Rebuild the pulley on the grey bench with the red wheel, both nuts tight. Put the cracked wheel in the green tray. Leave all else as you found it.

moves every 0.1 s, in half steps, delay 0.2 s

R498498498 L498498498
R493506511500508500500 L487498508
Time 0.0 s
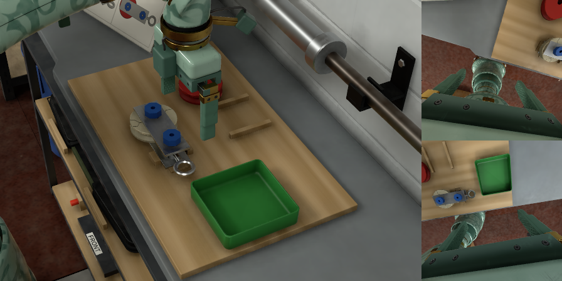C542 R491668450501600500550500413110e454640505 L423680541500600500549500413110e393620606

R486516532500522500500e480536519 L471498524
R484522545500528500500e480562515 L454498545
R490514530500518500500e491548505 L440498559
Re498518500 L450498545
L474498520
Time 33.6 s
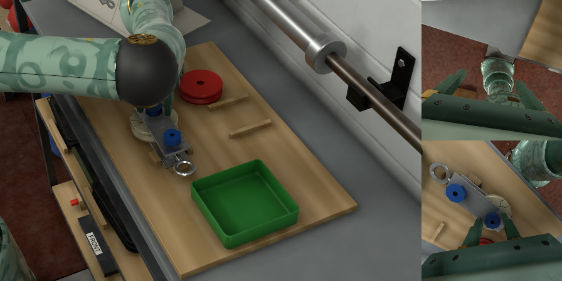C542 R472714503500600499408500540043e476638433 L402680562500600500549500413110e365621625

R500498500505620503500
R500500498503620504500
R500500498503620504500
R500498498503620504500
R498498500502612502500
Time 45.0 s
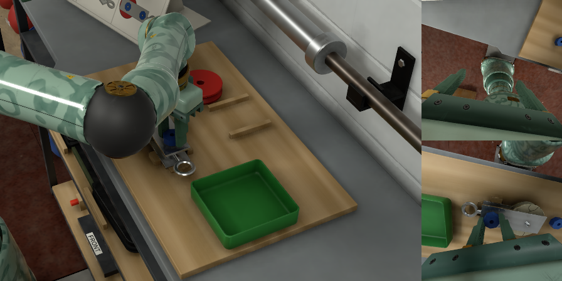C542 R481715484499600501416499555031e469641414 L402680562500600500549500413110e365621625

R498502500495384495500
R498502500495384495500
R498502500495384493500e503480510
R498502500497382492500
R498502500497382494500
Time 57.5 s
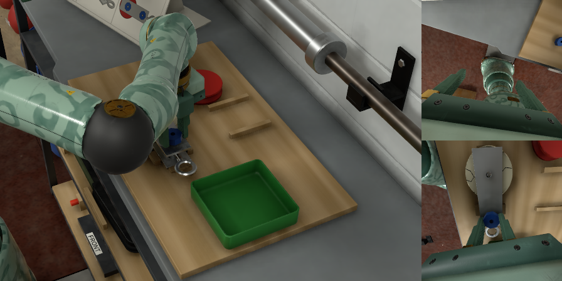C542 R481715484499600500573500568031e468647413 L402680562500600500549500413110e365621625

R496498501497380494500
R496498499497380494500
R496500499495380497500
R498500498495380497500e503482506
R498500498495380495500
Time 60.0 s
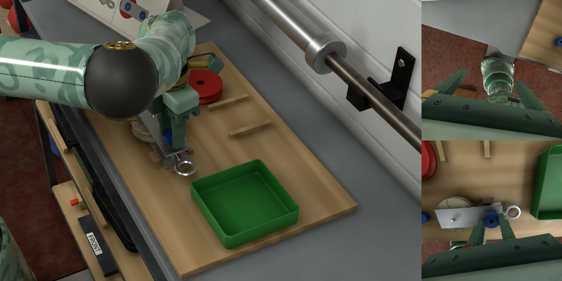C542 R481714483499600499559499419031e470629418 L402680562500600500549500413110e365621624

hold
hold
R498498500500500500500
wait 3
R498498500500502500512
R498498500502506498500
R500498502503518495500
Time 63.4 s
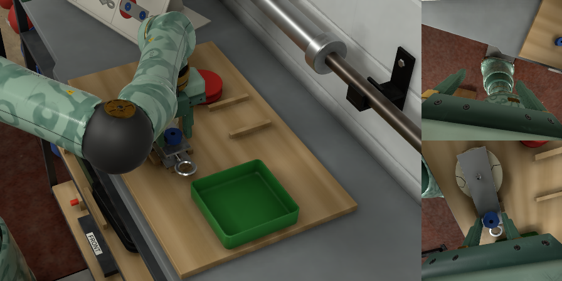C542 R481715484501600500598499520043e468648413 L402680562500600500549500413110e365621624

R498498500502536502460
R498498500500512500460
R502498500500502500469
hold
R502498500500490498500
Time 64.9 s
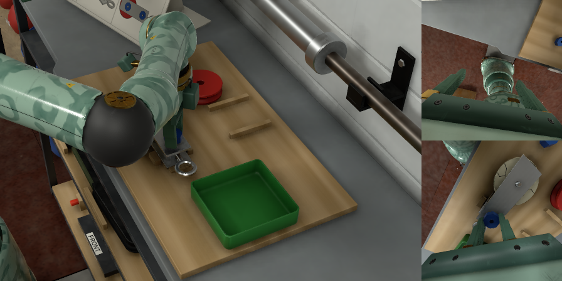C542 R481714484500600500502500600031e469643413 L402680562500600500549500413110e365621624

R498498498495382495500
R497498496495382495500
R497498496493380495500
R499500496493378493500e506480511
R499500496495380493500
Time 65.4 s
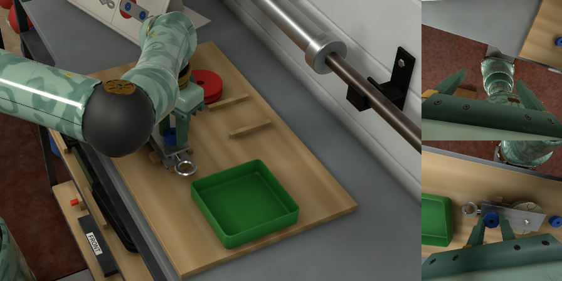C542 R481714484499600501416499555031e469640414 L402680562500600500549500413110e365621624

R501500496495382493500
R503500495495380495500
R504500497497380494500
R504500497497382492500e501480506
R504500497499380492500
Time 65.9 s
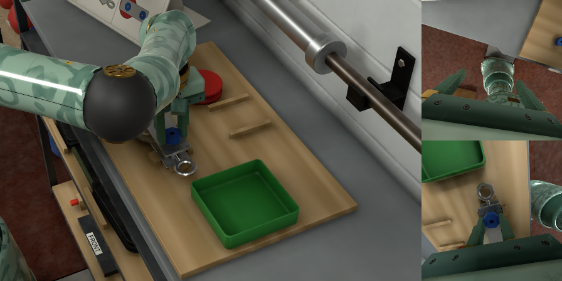C542 R480714484498600499421498439031e470635416 L401680563500600500549500413110e365621624

R504500499499380494500
R506500499499380494500
R506500499501380494500
R504500499501386494500
R504498501501418496500
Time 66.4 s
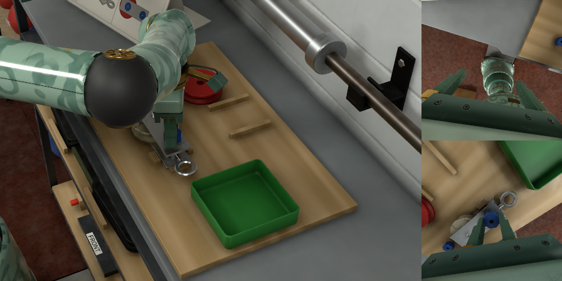C542 R480714484499600498521499402031e470631417 L402680562500600500549500413110e365621624

R502498502501454496500
R502498502501482496500
hold
hold
R502498502501510496512
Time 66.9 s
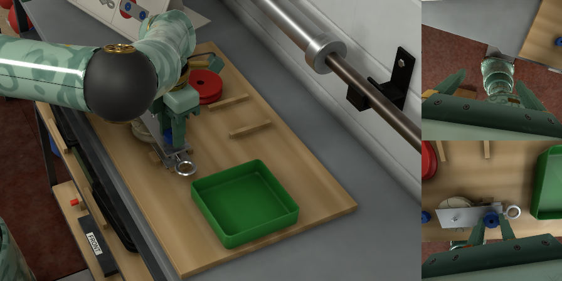C542 R481714483499600499559500419031e470630418 L402680562500600500549500413110e365620624

R502498502504528497500
R502498502504566497500e499502496
R500498500502600500500
R500498500502616502500
R498498498504620501500
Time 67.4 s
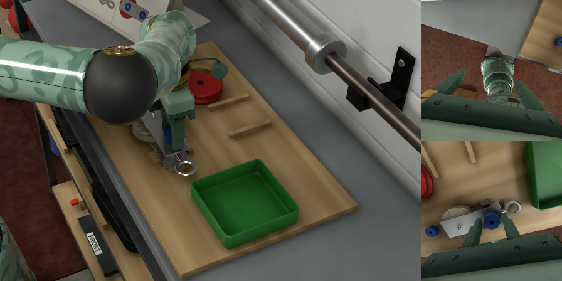C542 R481714484500600499517499402043e470631417 L402680562500600500549500413110e365621624

R498498498504620501500
R498498498504620501500
R500498498505620503500
R498498498505620503500e500510498
R498498498502618502500
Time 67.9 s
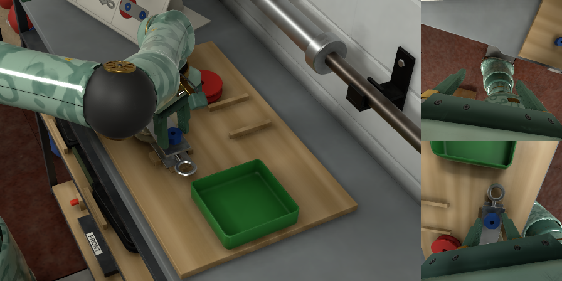C542 R481714484500600500418500442043e469636415 L402680562500600500549500413110e365621624

R498498500502620502500
R500498500505620503500
R500498498505620503500
R500498498502620502500
R498500500502620502500e500512498
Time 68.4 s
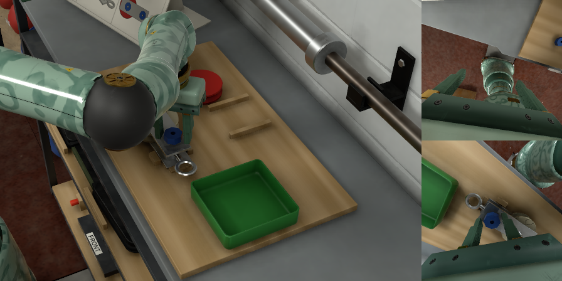C542 R481714484500600500408500538043e469638415 L402680562500600500549500413110e365621624

R498500500504620501500
R498498498504618501500
R498498498505620503500
R500498498505620503500e500510500
R500498498502620502500
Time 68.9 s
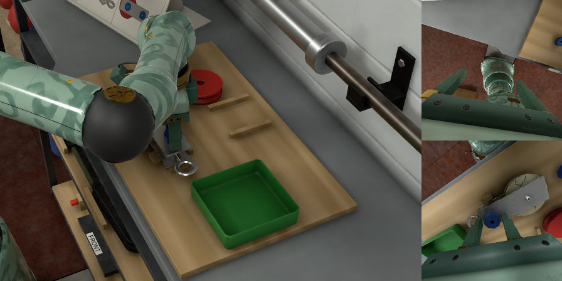C542 R481714484500600500506500600043e468644413 L402680562500600500549500413110e365621624

R498498500502614502500
R498498500502580502500
R498498498502544502460
R498498498500518500460
R498498500500504500463
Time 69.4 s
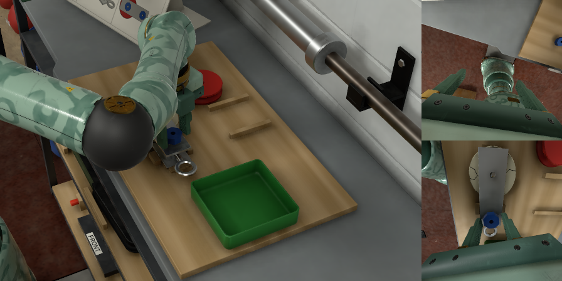C542 R481714484500600500578500562038e468646413 L402680562500600500549500413110e365621624

hold
R500498500500490500500
R500498500500450498500
R498498500497406496500
R498498500497384496500
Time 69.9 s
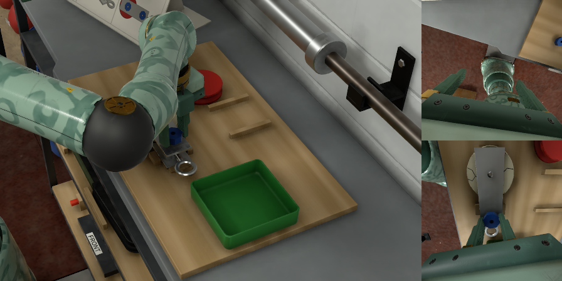C542 R481714484500600499575501566031e468646413 L402680562500600500549500413110e365621624

R498498500497380496500e503480504
R498498498495380497500
R498498498495380495500
R498498498495380495500
R497498496495380495500
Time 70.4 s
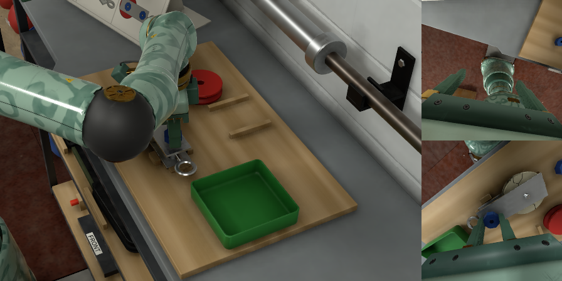C542 R481714484500600501477499597031e469642414 L402680562500600500549500413110e365621624

R497498496495380495500
R499498496493380495500e506480511
R499498496493380493500
R499498496495380493500
R501498496497380494500
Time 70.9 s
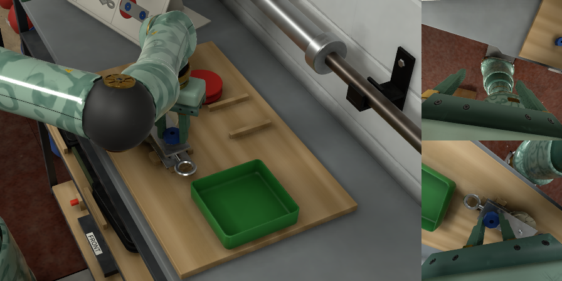C542 R481714484499600501402499521031e469639414 L401680562500600500549500413110e365621624

R502498498495380495500
R504498497497380494500e504482512
R504498497497380494500
R504498497499380492500
R502498498499386494500
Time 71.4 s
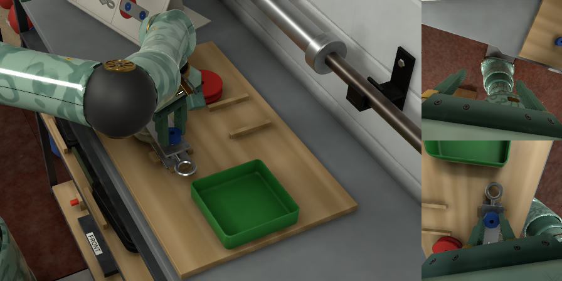C542 R480714484498600499439498421031e470635416 L401680562500600500549500413110e365621624

R502498500497420496500
R502498500498456498500
R502494500500482498500
R502490500
R502490500
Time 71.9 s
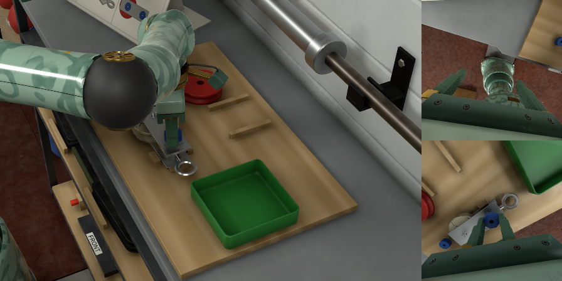C542 R481714484500600499509499400031e470632416 L402680562500600500549500413110e365621624

hold
hold
R510478499500508500500
R522462497500514500500e495478497
R551470491500518500500
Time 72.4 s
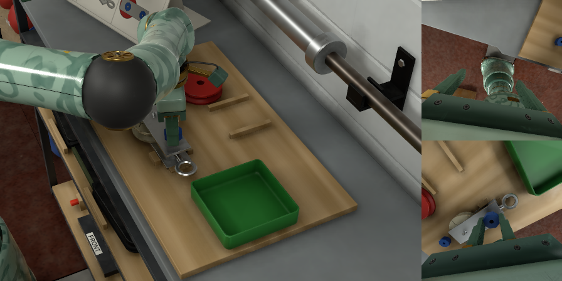C542 R482711484500600500507500400031e469631416 L402680562500600500549500413110e365621625

R579488485500522498500
R591508483500526500500
R589520486502526498500
R563540489502524498500
R533556493500522498500
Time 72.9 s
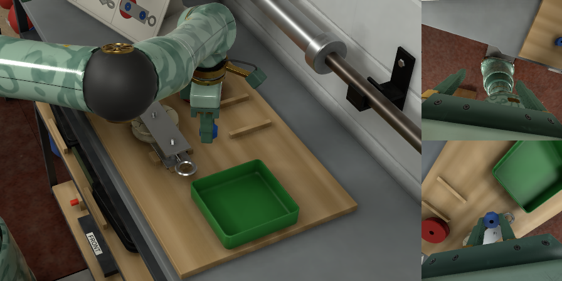C542 R501710481499600500487500401031e470630419 L402680562500600500549500413110e365621624

R512558498500518498500
R502548500502514498500
R498528500
R498512500
R498502500500500500500
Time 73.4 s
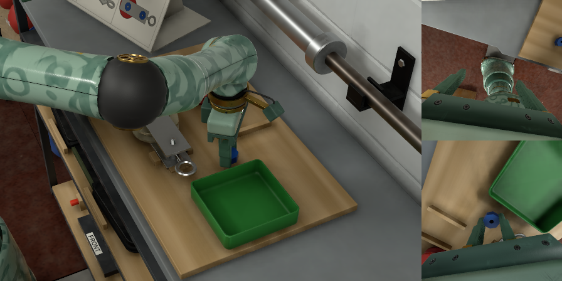C542 R506723480500600500473500404031e472636422 L402680562500600500549500413110e365621624

hold
hold
R500498498500500500517
hold
hold
hold
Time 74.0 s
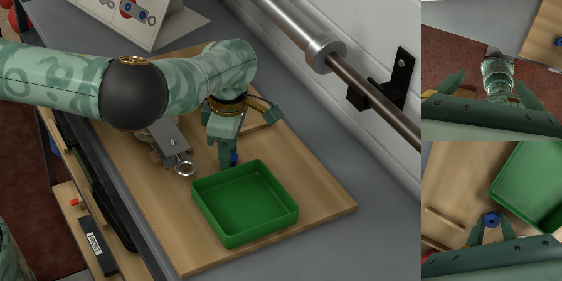C542 R506724480500600500473500404048e472637422 L402680562500600500549500413110e365621624

R496484499500506500500
R496458499500516500500
R490432501502530500518
R477414507502546502500
R452422517502556502500
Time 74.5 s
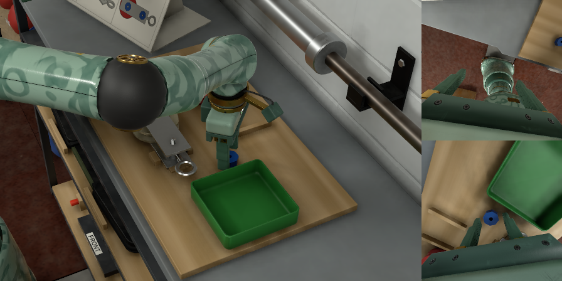C542 R506720480501600500467500405048e472636421 L402680562500600500549500413110e365621624

R425450529500560502500
R406478535500558502500
R400496538503554504500e504494512
R412502532503546504500e506496515
R431502526502534502500e508506517
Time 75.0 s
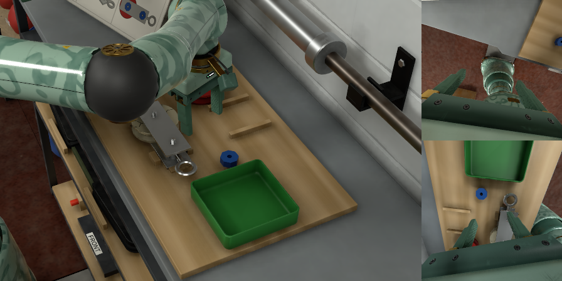C542 R489705486501600499423500436066e470630419 L402680562500600500549500413110e365621624

R456502516500520502500e506506513
R481498507500508502500
hold
hold
hold
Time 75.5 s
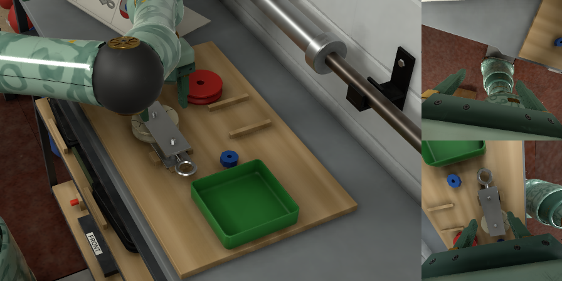C542 R477705491501600499411500455066e471630421 L402680562500600500549500413110e365620624

hold
hold
hold
hold
hold
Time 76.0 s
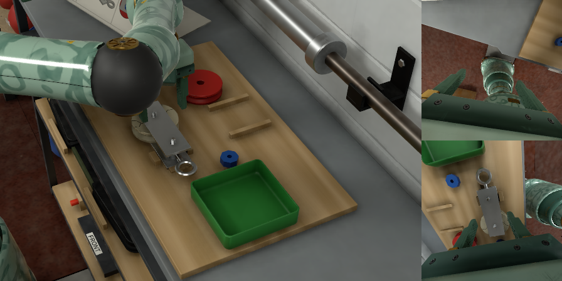C542 R476705491500600500411500455066e471630421 L402680562500600500549500413110e365620624

hold
R501524496500502500500e504520499
R505550493500504500500e506534501
R503556495
R502544500
R498528498
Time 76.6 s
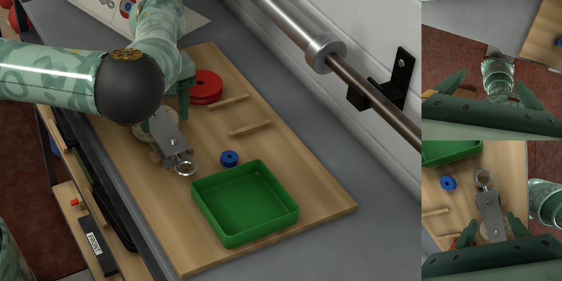C542 R477714490500600499410500456066e472635421 L402680562500600500549500413110e365621625

R498512498
hold
R498500500
R498498498502500500460
R498498498502500500460
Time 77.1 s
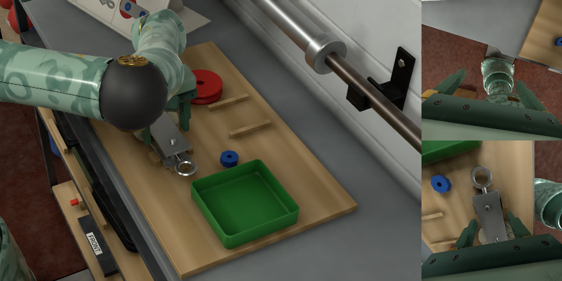C542 R477718490500600499410500456066e473637422 L402680562500600500549500413110e365621625

R498498498500500500460
R498498498500500500490
R498496498500500500490
R498478498500500500490
R498458500
R506448503
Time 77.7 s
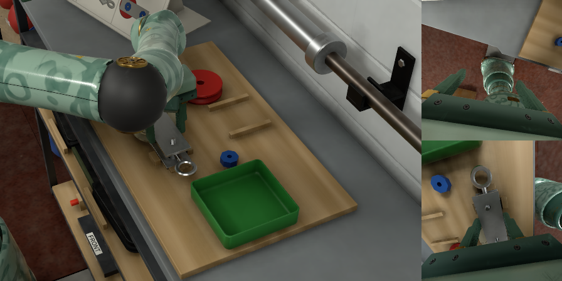C542 R477718490500600500410500456050e472637421 L402680562500600500549500413110e365621625

R519452505
R549466515500502500500
R576482526
R591492532
R595494531500500498500
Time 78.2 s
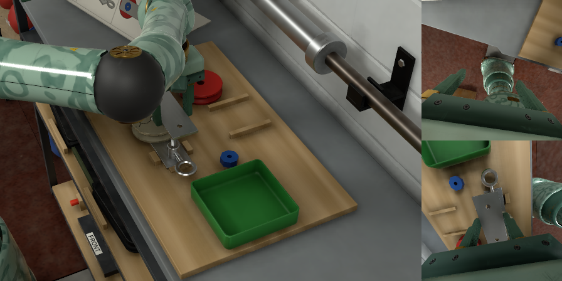C542 R485708493500600500410500457050e473633425 L402680562500600500549500413110e365621625

R597494531
R595496529
R587504528
R574516524500502498500
R547536516
